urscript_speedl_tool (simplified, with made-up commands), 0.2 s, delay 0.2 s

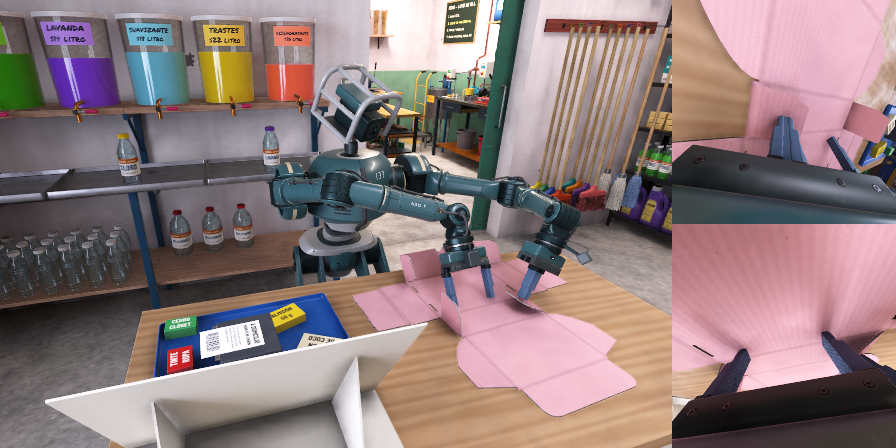R 341 561 827, 19 86 -48, 93 0 36, 100. L 462 542 813, -41 86 -30, -81 -49 -30, 0. Base. Camera 1429, 0 40 92, 100 0 0

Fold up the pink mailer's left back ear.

right: speedl(in_tool([0.000, 0.000, 0.000, 0.00, 0.00, 0.00]), a=5)
right: rq_move(23)
left: speedl(in_tool([0.025, -0.038, -0.099, 0.55, -0.11, 0.06]), a=5)
left: rq_move(172)
set_base([0.000, 0.000, 0.00])
